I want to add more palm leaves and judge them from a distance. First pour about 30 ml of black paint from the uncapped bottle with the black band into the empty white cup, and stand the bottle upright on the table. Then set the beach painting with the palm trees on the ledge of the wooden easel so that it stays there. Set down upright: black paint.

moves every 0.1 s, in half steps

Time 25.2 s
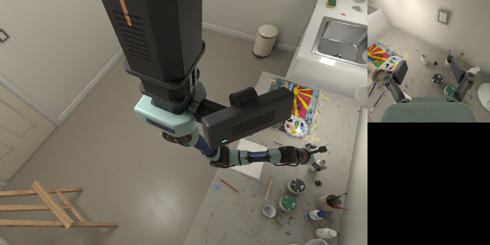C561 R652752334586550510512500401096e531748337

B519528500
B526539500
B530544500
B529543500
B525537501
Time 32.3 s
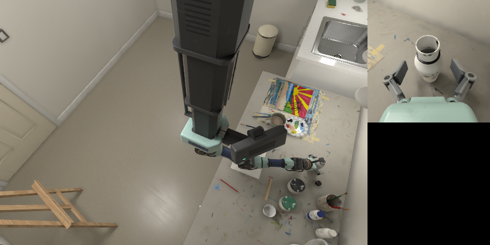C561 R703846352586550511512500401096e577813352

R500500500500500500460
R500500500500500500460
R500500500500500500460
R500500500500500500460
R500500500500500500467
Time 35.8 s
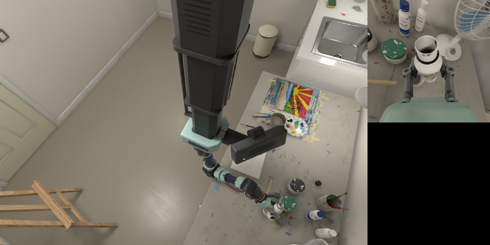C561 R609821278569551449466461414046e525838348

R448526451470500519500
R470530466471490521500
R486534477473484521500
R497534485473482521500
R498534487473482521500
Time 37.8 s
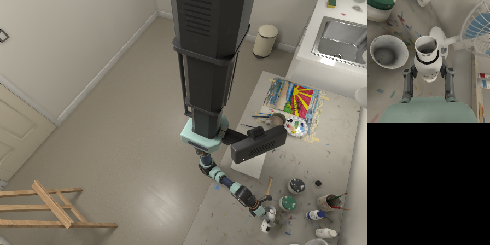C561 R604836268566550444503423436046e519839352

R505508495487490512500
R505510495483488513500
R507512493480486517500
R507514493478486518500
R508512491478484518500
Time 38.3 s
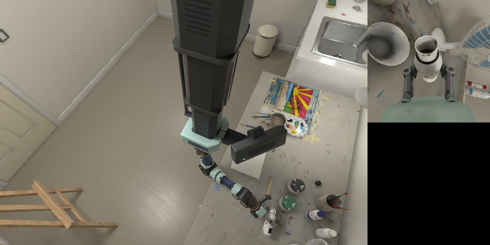C561 R605839267566550443522416451046e519839352

R508512491478484518500
R505512493480486517500
R505512495483488515500
R505508495487490512500
R503504496493494507500
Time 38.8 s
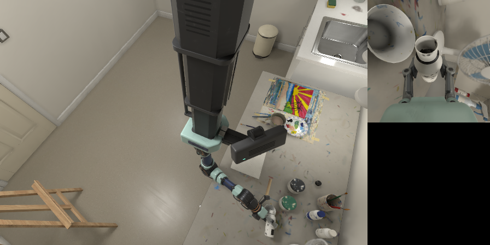C561 R607842265566550444538413467046e520839351

R500502498495498503500
hold
hold
hold
hold
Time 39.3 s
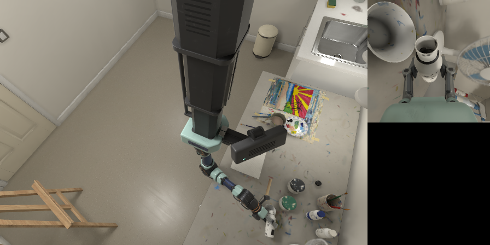C561 R607842265565550443539413469046e520839351

hold
hold
R502498500497498504500
R502498498495494505500
R504496499493492507500
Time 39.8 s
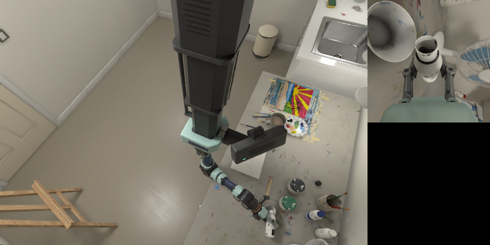C561 R607842265566550444542414472046e520839351

R504496499492492509500
R504496499493494507500
R504496499493496505500
hold
hold
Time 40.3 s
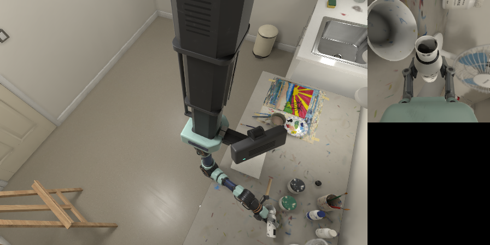C561 R608842265566550444547414478046e521839350

hold
hold
hold
hold
hold
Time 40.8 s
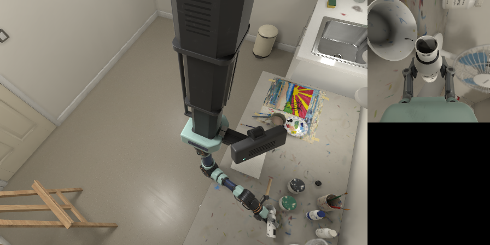C561 R608842265566550444547414478046e521839350

hold
R500500500500498500500
R500500500498498502500
R498500500496496501500
R500500500498498502500
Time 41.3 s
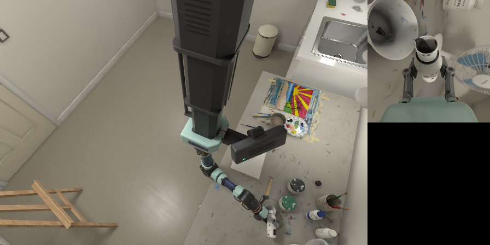C561 R608842265566550444548414480046e521839350

hold
hold
R500498500
hold
hold
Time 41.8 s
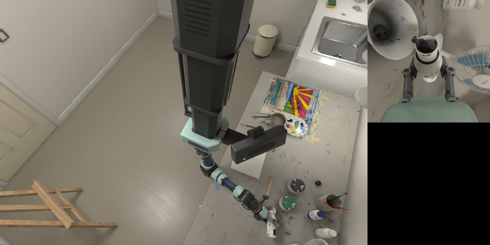C561 R608842264566550444548415480046e521839350

hold
hold
hold
R502498500498498502500
R502498500495496503500
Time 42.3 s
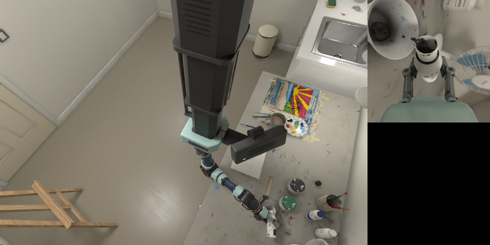C561 R608842265566550444548415481046e521839350

R502498500495498503500
R502498500495498503500
hold
R500498500
hold
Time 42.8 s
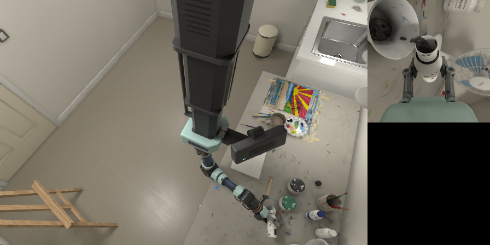C561 R608841265566550444551415484046e521839350

hold
hold
hold
hold
hold
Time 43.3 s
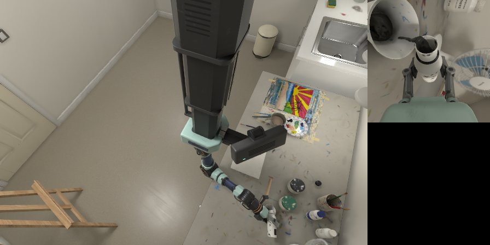C561 R608841265566550444551415484046e521839350

R502498500498498502500
R502498498495498503500
hold
R500500500
hold
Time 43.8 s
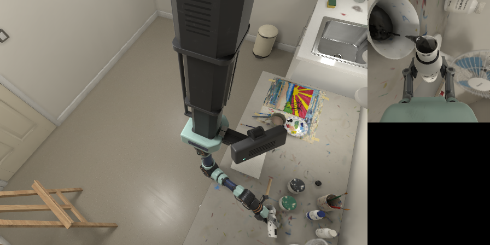C561 R609841265566550443552416486046e521839350

hold
hold
hold
hold
hold
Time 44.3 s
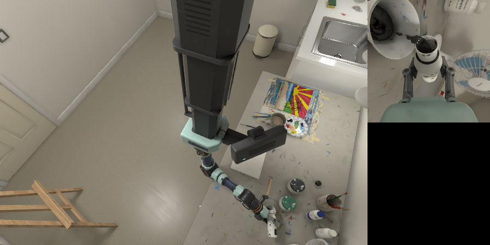C561 R609841265566550443552416486046e521839350

R500498500500498502500
R502498500497496504500
hold
hold
hold
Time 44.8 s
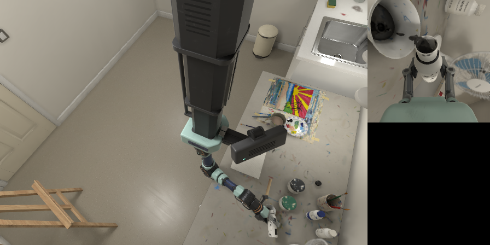C561 R609841265566550444553416488046e522839349

hold
hold
hold
hold
hold
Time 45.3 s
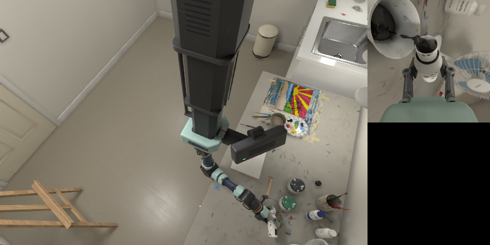C561 R609841265566550444553416488046e521839349

hold
hold
hold
hold
hold
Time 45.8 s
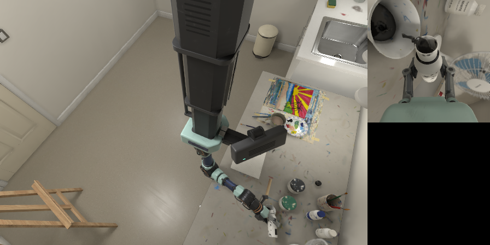C561 R609841265566550444553416488046e521839349

R500500498498502500500
hold
hold
hold
R498498500
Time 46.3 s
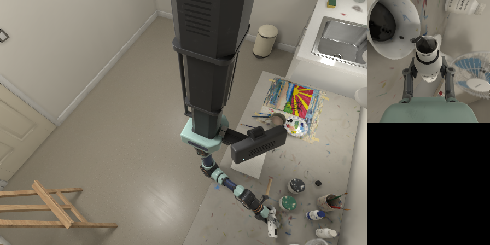C561 R609841264566550443553416488046e521839350

hold
hold
hold
hold
hold
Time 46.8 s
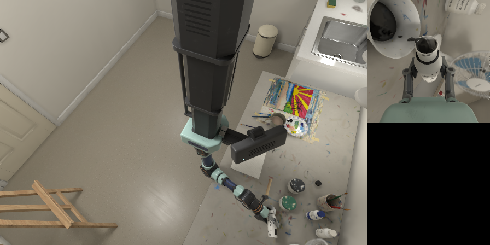C561 R609841264566550443553416488046e521839350

hold
hold
hold
hold
hold
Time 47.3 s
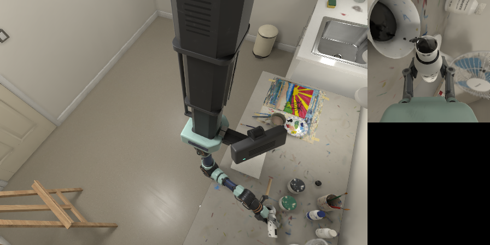C561 R609841264566550443553416488046e521839350

R500500500502500500500
R498498502507504493500
R496496501515510487500
R493496503520516483500
R493496503522518482500
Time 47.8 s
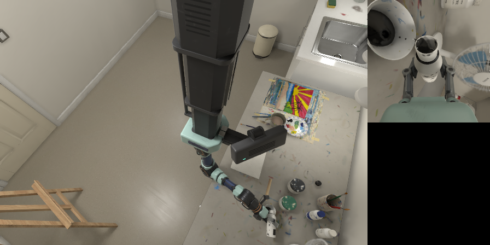C561 R608841265566550444545414477046e521839350

R491494504525518478500
R491494504525518478500
R491496502522516482500
R496498501517512487500
R498498502510506492500
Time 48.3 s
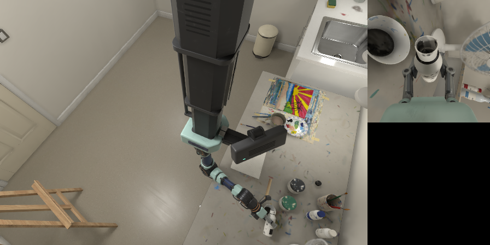C561 R606840266566550444525415453046e520839351

hold
hold
hold
hold
hold
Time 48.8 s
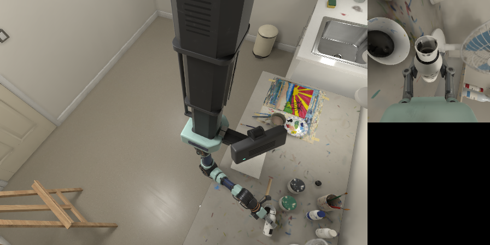C561 R606840266566550444524416452046e520839351

hold
R500498500500502500500
R498494500503504496500
R500490502507506493500
R499484506514510489500
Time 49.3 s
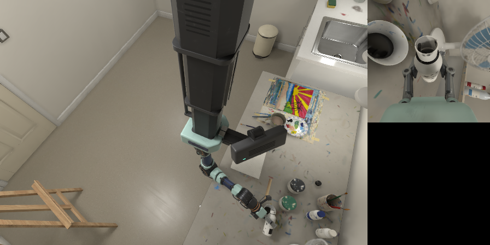C561 R605838266566550444519417448046e520839351

R499478506520516483500
R496474507522518480500
R498472508522518480500
R498470510525518478500
R500466510525520478500
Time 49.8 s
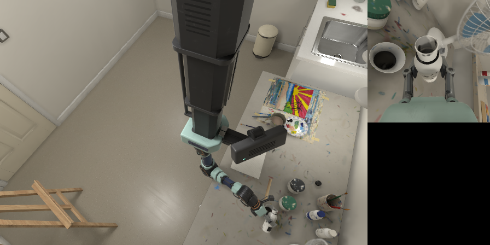C561 R605831268566550444494429430046e521839350

R502464511525520478500
R504466511524518480500
R502464513525518478500
R505466515525518478500
R519468526527514479500
